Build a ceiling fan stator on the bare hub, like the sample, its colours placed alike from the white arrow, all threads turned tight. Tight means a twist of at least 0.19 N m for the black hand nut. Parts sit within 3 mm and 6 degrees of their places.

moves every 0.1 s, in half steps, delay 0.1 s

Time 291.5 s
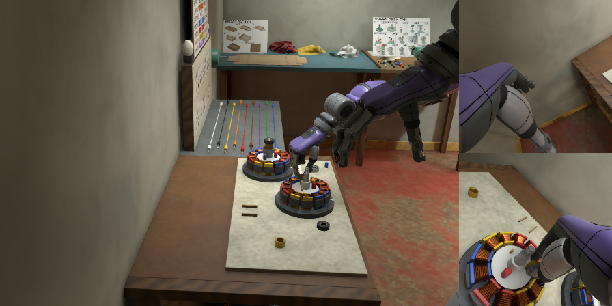C524 R553648555497600499404497474000t515536625i516558626m506544564r490542557e648591585 L556569408500600500600500500096t515512623i521394624m504394625r487393622e620555353

R498502499
R498502499501500498500
R500506500
R500510500
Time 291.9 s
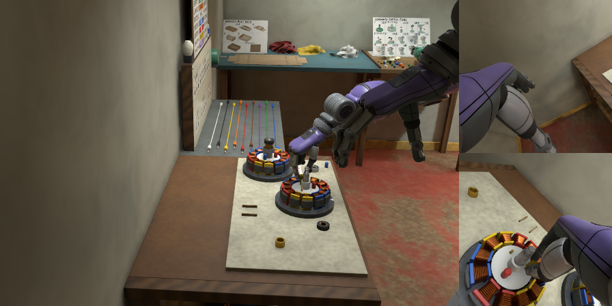C524 R553648555498600499404497474000t516536625i516558626m506544564r490542557e648591585 L556569408500600500600500500096t515512623i521394624m504394625r487393622e620555353

R500512500
R500508500
hold
hold
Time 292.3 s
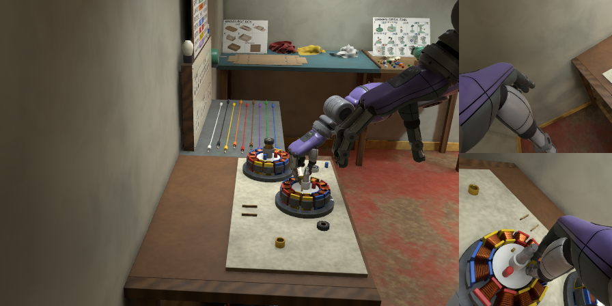C524 R553650555498600499404498474000t516536625i516558626m506544564r490542557e648592584 L556569408500600500600500500096t515512623i521394624m504394625r487393622e620555353

Rt501510497i501490497
R500502500t502515495i503485495
R500504500t502520492i503480492r500501500
R500506500m500501499r500501499
